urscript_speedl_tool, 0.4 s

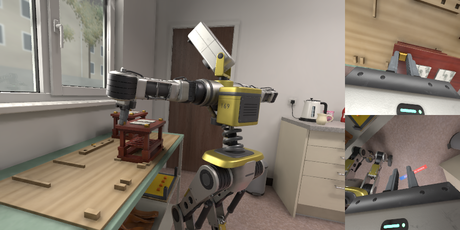R 404 116 1229, 0 100 0, 56 0 83, 22. L -240 151 805, -18 98 5, 24 -1 97, 20. Base. Camera 357, 1 13 99, 100 -5 0

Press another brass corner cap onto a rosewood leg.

speedl(in_tool([0.000, 0.000, 0.000, 0.00, 0.00, 0.00]), a=5) # right
rq_move(204) # right
speedl(in_tool([0.000, -0.002, 0.000, 0.01, 0.00, 0.00]), a=5) # left
rq_move(185) # left
set_base([0.000, 0.000, 0.000])
